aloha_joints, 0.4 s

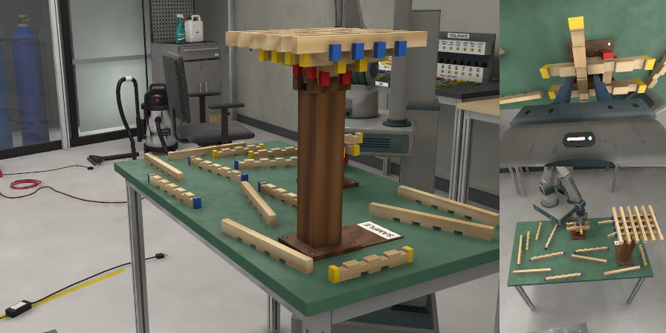R joints -70 23 17 126 -12 32 52, 96 395 917, 0 1 -100, 69 -73 -1, 40. Torso joints 529. Base. Camera -80 2083 1293, 23 -94 -26, -97 -24 -1
[-1.227, 0.399, 0.290, 2.198, -0.203, 0.562, 0.912, 0.36, 0.529, 0.000, 0.000, 0.000]

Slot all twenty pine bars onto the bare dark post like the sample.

[-1.155, 0.294, 0.323, 2.202, -0.145, 0.657, 0.825, 0.36, 0.529, 0.000, 0.000, 0.000]
